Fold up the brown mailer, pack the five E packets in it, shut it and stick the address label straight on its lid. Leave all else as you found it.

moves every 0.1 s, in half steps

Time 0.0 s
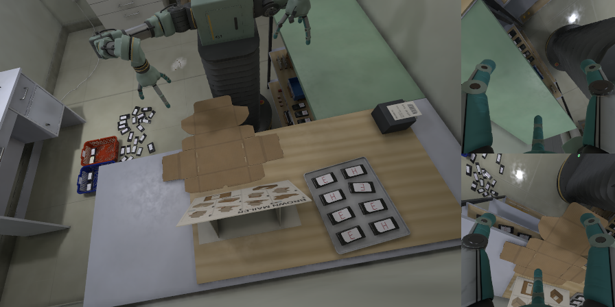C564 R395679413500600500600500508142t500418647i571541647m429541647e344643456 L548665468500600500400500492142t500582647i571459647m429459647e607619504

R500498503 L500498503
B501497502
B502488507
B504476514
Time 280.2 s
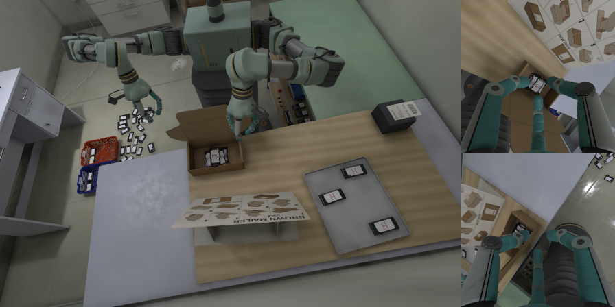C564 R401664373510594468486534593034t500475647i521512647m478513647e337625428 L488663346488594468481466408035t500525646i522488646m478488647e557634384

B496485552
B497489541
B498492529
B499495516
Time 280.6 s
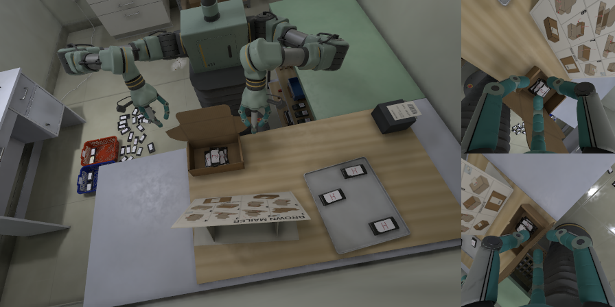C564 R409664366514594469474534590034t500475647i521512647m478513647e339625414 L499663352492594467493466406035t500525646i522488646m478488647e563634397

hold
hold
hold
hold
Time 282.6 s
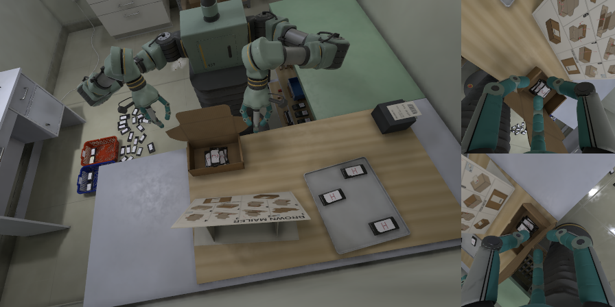C564 R410664366515594469473534590034t500475647i521512647m478513647e345648397 L499663352493594467494466406035t500525646i522488646m478488647e563634398

R511512514499502498500e508516491 L483508539498500501500
R519524523 L468518569
R524536530496502498500 L456526595497500503500
R521548526496502498500 L445530611
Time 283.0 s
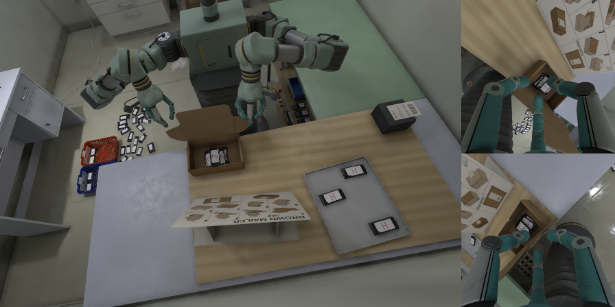C564 R413669369515593468474535590034t500475647i521512647m478513647e346651395 L494666364492593465494465407035t500525646i522488646m478488647e563635398

R515554519 L447538609497500503500
R509558511499500498500 L456546589
R504556505499498498500 L470560562
R501552502500494500500 L485568535501504502500
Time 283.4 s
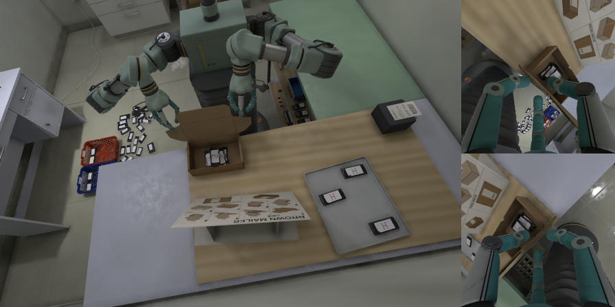C564 R414679371516593467475537590034t500475647i521512647m478513647e345658396 L487674377492593464495463407035t500525646i522488646m478488647e559639394

R501544502500492500500 L495570517500506500500
R501536502498490501500 L502560506500510500500
R501524502498484501500 L504546502499518498500
R497512503497472503500 L505526503497532497500
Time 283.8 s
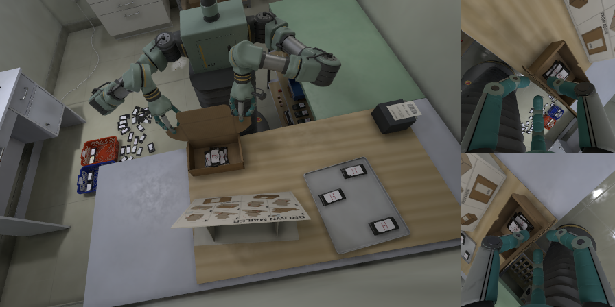C564 R414685371518593468468537587034t500475647i521512647m478513647e343664398 L486684378489593464488463408035t500525646i522488646m478488647e559646393

R496504501497456505500 L507510502498546494500e527526511
R496498498497440505500 L510502500498560494500
R495498494497432505500e487510518 L511498494499568496500
R496498485497426503500e491512515 L510498487497574497500
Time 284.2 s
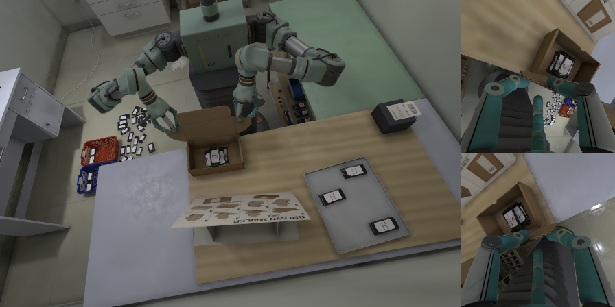C564 R413685370525593473440537571034t500475647i521513647m478513647e340665401 L487685378481593469456463418035t500526647i522488646m478488647e565650396

R499496480498426501500 L508496481499574498500
R503496475500426503500i501500500 L507496477500576497500
R506496475500424503500 L504496473500576497500
R508496475500424503500i502498500 L501496473500576497500
